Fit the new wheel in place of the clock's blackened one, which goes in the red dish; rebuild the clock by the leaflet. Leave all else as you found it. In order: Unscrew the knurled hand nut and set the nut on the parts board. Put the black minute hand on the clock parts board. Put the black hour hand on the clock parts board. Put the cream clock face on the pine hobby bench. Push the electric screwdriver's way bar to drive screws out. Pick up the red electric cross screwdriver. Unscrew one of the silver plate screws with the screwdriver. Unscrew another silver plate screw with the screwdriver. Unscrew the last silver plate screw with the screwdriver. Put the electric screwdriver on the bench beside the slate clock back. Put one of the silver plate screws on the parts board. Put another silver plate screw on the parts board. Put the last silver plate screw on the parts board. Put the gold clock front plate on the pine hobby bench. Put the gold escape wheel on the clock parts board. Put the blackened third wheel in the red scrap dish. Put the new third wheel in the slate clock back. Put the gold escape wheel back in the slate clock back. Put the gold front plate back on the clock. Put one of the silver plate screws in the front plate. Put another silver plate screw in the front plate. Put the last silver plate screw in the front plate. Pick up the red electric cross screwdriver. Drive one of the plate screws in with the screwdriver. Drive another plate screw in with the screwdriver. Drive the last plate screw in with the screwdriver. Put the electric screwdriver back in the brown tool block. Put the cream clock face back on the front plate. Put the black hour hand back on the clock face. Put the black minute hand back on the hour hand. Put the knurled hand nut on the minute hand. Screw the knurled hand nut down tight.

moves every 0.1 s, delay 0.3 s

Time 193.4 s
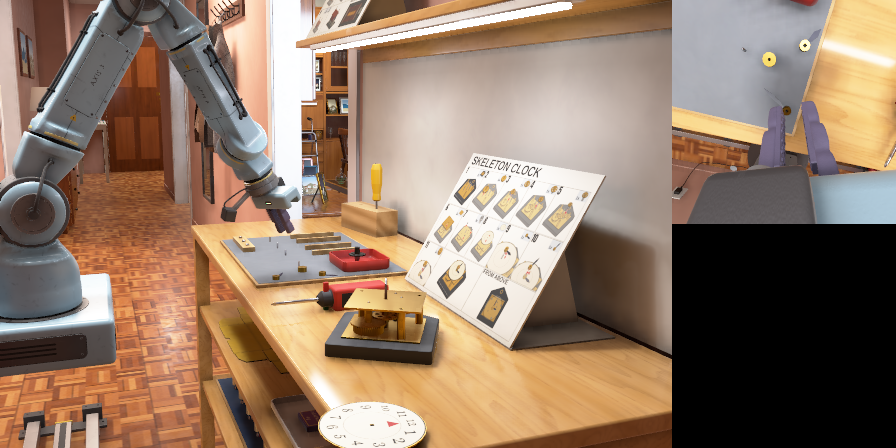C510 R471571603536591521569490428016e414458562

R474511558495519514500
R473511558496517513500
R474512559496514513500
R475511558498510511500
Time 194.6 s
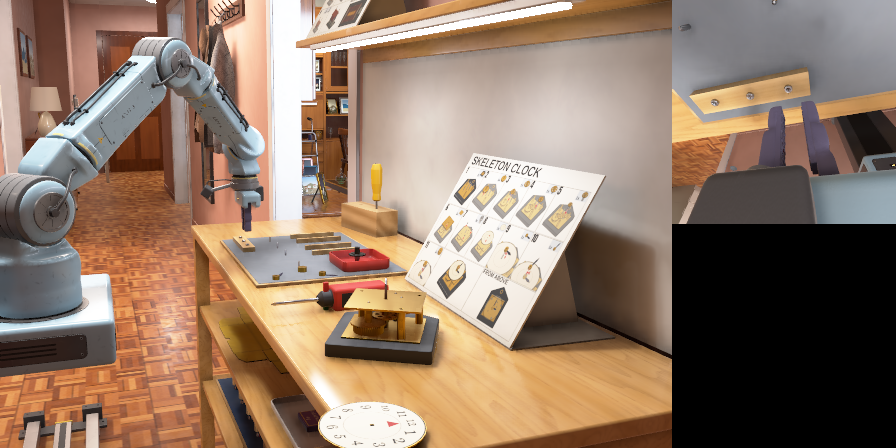C510 R444582665500600499532499405016e413485606

R500505500
R501512500
R501517500
R501518500
R500515499
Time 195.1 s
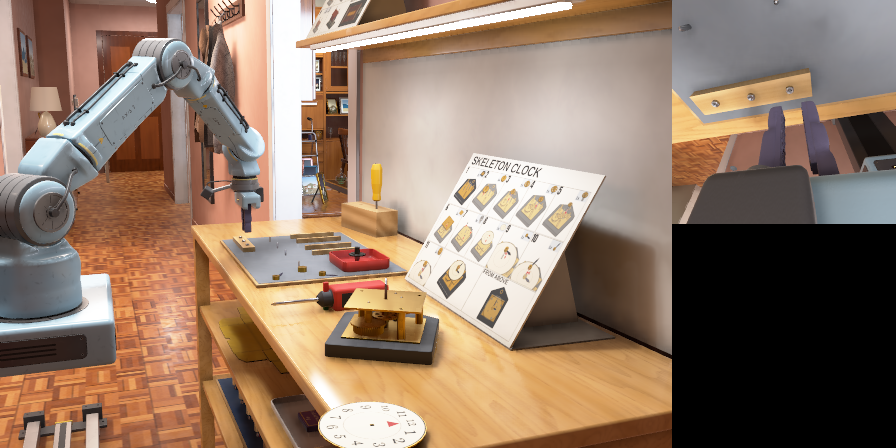C510 R444584665500600500532500405016e413485606

R500511498501501500500
R500506498
R501503500500500500500
hold
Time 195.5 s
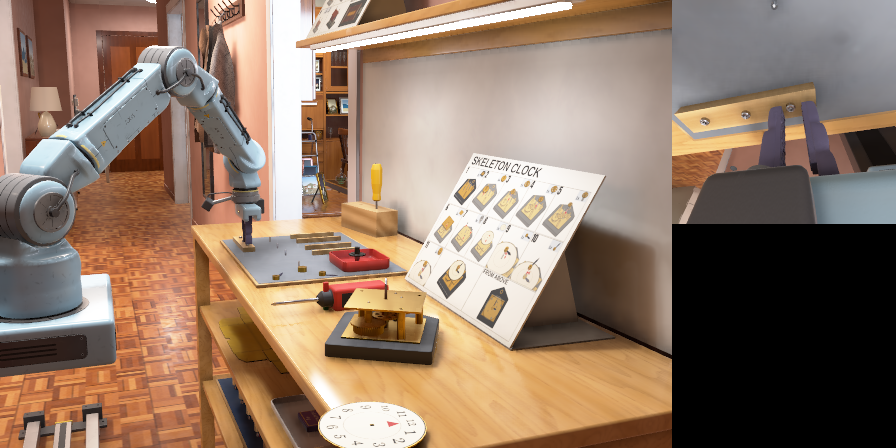C510 R444591665500600500532500405016e415489608

R500501500
R500501500500500500484
hold
R500500499
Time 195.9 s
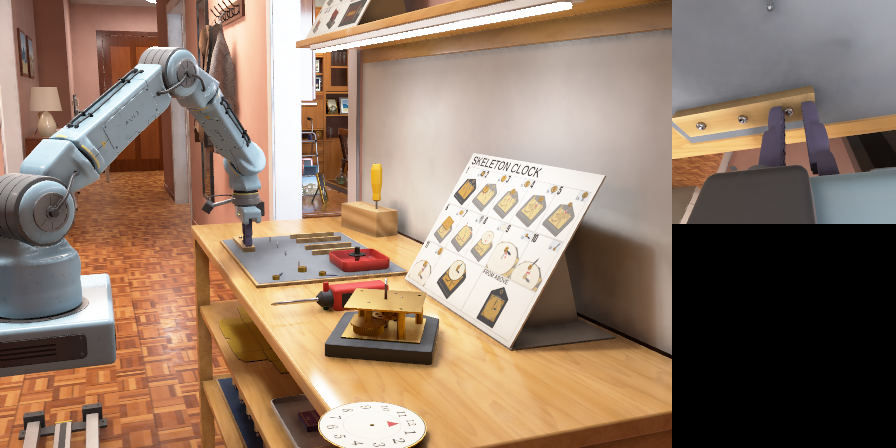C510 R444592665500600500532500405016e415489608

R500500499
hold
hold
R501491499
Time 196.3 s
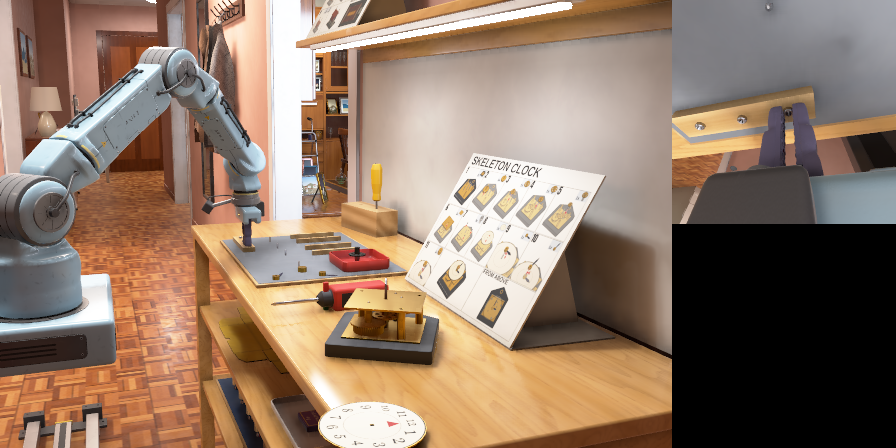C510 R444592665500600500532500405008e415489608

R502481497
R506478487
R511482476
R518488461
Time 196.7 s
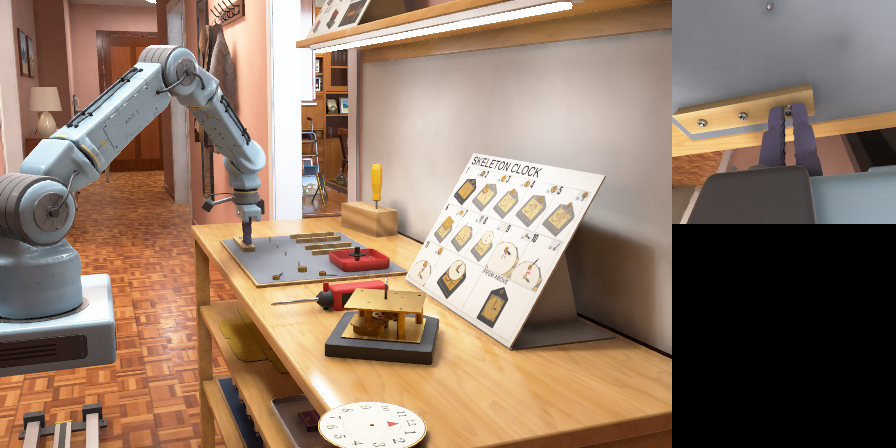C510 R445589664500600500532500405008e415488608

R523493449
R525495445
R526495443
R526495443
